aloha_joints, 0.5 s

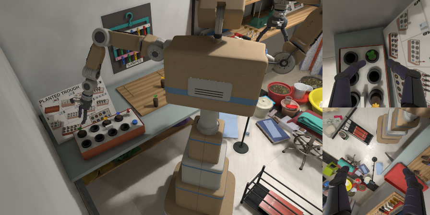R joints 153 33 -113 115 -84 52 74, 291 -251 528, 0 0 -100, 0 100 0, 126, tips 0 -74 146, 0 74 147. L joints 0 103 -117 91 8 -7 -45, -181 726 174, -32 32 -89, 70 72 0, 49, tips 0 33 146, 0 -33 146. Torso joints 661. Base. Camera -975 -89 1127, 70 27 -66, 31 -95 -5
[0.001, 1.801, -2.046, 1.584, 0.146, -0.120, -0.792, 0.39, 0.000, 0.033, 0.146, 0.000, -0.033, 0.146, 2.666, 0.578, -1.969, 2.005, -1.458, 0.908, 1.291, 1.00, 0.000, -0.074, 0.146, 0.000, 0.074, 0.147, 0.661, 0.000, 0.000, 0.000]

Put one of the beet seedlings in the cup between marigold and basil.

[-0.010, 1.965, -1.648, 1.916, -0.135, -0.377, -1.088, 0.39, 0.000, 0.034, 0.146, 0.000, -0.033, 0.146, 2.666, 0.578, -1.967, 2.006, -1.458, 0.910, 1.293, 1.00, 0.000, -0.074, 0.146, 0.000, 0.074, 0.147, 0.661, 0.000, 0.000, 0.000]
